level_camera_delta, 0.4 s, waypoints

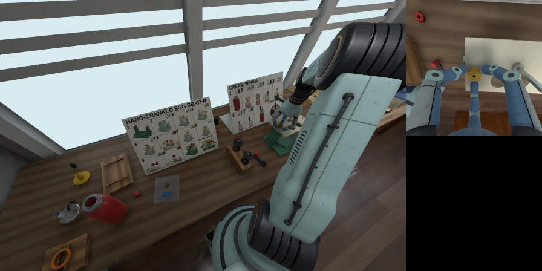R 410 510 502, 0 100 0, 100 0 -5, 33, tips 0 -25 147, 21 12 147, -21 12 146. Base. Head -25 50. Camera 666, 0 76 64, 100 0 0

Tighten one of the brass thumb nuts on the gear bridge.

R500500500500396501500i500500500m500500500 B500500500 E501500
